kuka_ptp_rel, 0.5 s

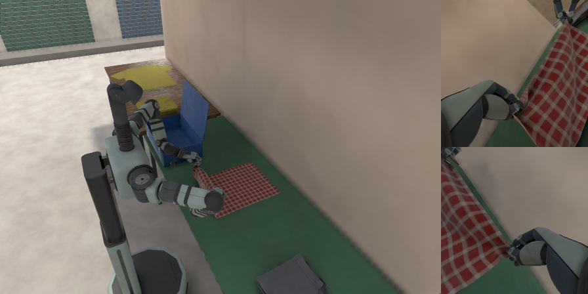R joints 98 44 21 131 -55 53 -107, 457 -151 175, 43 13 -90, 86 27 44, 0, tips 18 46 101, 21 51 107, 4 40 103, -10 39 102. L joints 104 47 15 129 -48 40 -102, 456 156 174, 40 -19 -90, -81 39 -44, 0, tips 10 -45 101, 17 -45 105, 2 -48 106, -11 -41 102. Torso joints 838. Base. Camera -47 -1124 1330, 37 71 -59, 89 -45 2

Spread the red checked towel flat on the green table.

R: PTP_REL {A1 -19.28, A2 1.56, A3 5.59, A4 -0.21, A5 -18.64, A6 -5.48, A7 -22.92}
L: PTP_REL {A1 -15.41, A2 0.96, A3 1.85, A4 0.66, A5 -15.44, A6 -1.30, A7 -17.42}
